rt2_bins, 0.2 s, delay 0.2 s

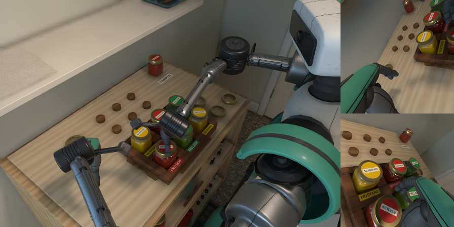R 397 109 143, 0 1 -100, 58 -81 -1, 83, tips 9 -1 124, 26 96 126, 8 98 125, -10 42 58, -22 41 53. L 485 332 179, 0 0 -100, -75 66 0, 96, tips 15 10 123, 24 -102 126, 6 -104 126, -10 -40 66, -22 -39 59. Base. Camera 76 574 812, 41 -60 -69, -81 -59 4

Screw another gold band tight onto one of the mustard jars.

0 133 94 133 128 127 158 14 129 127 128 128 128 128 128 128 128 128 128 129 128 128 130 160 118 112 128 127 152 0 128 128 128 128 128 128 128 128 128 128 128 128 128 128 128 128 128 128
